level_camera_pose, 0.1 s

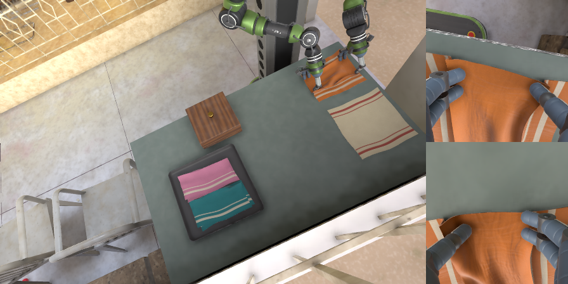R 260 1064 725, 0 100 0, -34 0 94, 61, tips 0 -41 145, 12 37 146, -12 37 146. L 449 1065 801, 0 100 0, 47 0 -88, 80, tips 0 50 145, 12 -46 146, -12 -49 146. Base. Camera 1081, -19 90 38, 98 20 0
R565766431500600500466500594061t500500500i500500500m500500500 L612766450500600500547500412080t500500500i500500500m500500500 B500500500

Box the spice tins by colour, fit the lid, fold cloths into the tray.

R565767431500600500466500594044t500512498i500489499m500491499 L612768451500600500547500412073t500493500i500506501m500508501
